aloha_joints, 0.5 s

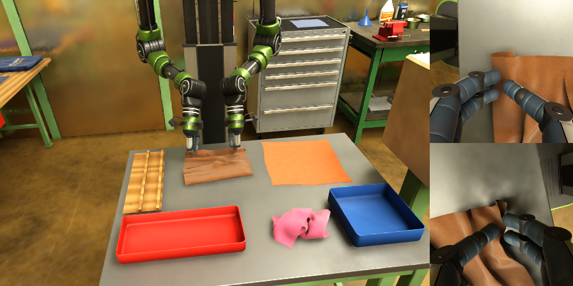R joints -35 -12 97 -29 -61 -127, 376 -61 876, -7 0 -100, -99 16 7, 4, tips 0 -11 145, 12 10 146, -12 10 146. L joints -27 -16 101 -20 -62 -138, 354 102 879, -17 -3 -99, 97 16 -17, 2, tips 0 10 145, 12 -9 146, -12 -9 146. Torso joints 806. Base. Camera 1395 76 1560, -84 -4 -54, -3 100 -4
[-0.474, -0.279, 1.768, -0.347, -1.073, -2.407, 0.02, 0.000, 0.010, 0.145, 0.012, -0.009, 0.146, -0.012, -0.009, 0.146, -0.619, -0.209, 1.688, -0.500, -1.067, -2.218, 0.03, 0.000, -0.011, 0.145, 0.012, 0.010, 0.146, -0.012, 0.010, 0.146, 0.806, 0.000, 0.000, 0.000]

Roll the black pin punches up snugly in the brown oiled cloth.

[-0.504, -0.291, 1.788, -0.414, -1.041, -2.352, 0.19, 0.000, 0.022, 0.146, 0.012, -0.021, 0.146, -0.012, -0.021, 0.146, -0.607, -0.208, 1.714, -0.458, -1.030, -2.332, 0.21, 0.000, -0.023, 0.145, 0.012, 0.022, 0.146, -0.012, 0.022, 0.147, 0.806, 0.000, 0.000, 0.000]
